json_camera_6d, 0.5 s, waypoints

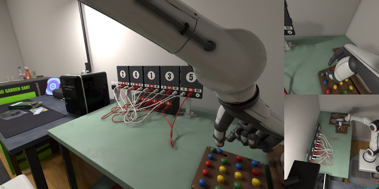R 248 134 397, -3 81 58, 98 -8 17, 8, tips 21 45 177, 30 87 178, 1 62 106, -14 57 94, -31 56 85. Base. Camera 1097, -6 -96 -28
{"arm": {"position": [0.248, 0.134, 0.397], "rotation": [-0.179, -0.575, 0.799, 0.983, -0.076, 0.166], "gripper": 0.008, "thumb": [0.021, 0.045, 0.177], "index": [0.030, 0.087, 0.178], "middle": [0.001, 0.062, 0.106], "ring": [-0.014, 0.057, 0.094], "little": [-0.031, 0.056, 0.085]}, "base": [0.000, 0.000, 0.000]}

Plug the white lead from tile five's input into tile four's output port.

{"arm": {"position": [0.258, 0.142, 0.389], "rotation": [-0.483, -0.726, 0.490, 0.830, -0.201, 0.520], "gripper": 0.008, "thumb": [0.022, 0.045, 0.177], "index": [0.030, 0.087, 0.178], "middle": [0.000, 0.062, 0.106], "ring": [-0.015, 0.057, 0.094], "little": [-0.030, 0.056, 0.085]}, "base": [0.000, 0.000, 0.000]}
